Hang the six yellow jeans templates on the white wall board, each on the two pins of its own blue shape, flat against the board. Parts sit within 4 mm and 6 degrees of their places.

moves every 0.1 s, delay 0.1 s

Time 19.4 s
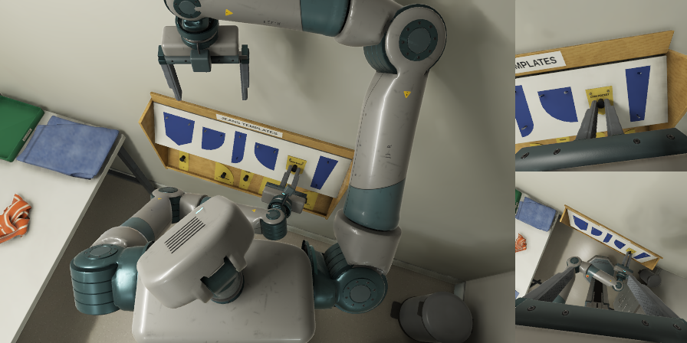C567 R480663364500600500600500501128e562613354 L536782373529547583595500468016e436767336

hold
L500500501500500500526
hold
hold
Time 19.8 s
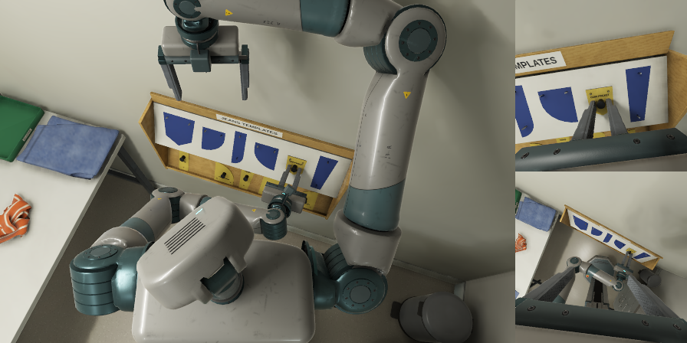C567 R480663364500600500600500501128e562613354 L536782373529547583595500468040e436767336

hold
L499498497
L497495490
L494491482500499499500
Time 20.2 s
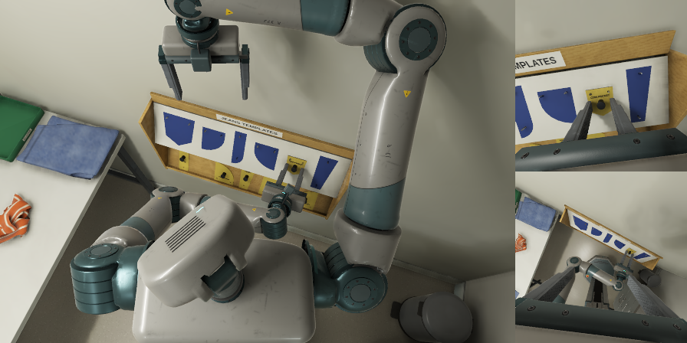C567 R480663364500600500600500501128e562613354 L536782374529547583595500468042e436767336

L492489472498497495500
L493492466496494489500
L497505465493487477500
L502518469489480466500
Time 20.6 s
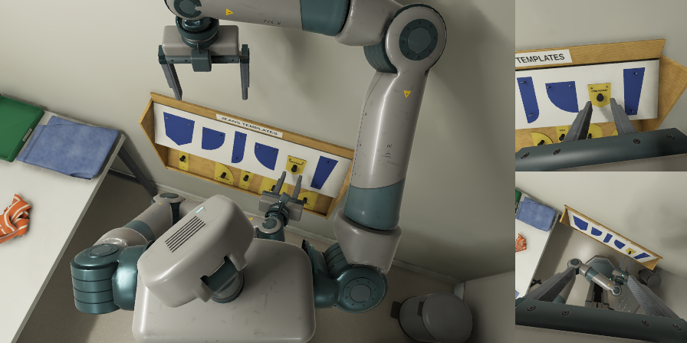C567 R480663364500600500600500501128e563613354 L533779364529548583596491472042e436770332

L506530474486475457500
L508534477485473452500e499530431
L509537478484471450500e499525431
L509537479484471448500e501520433
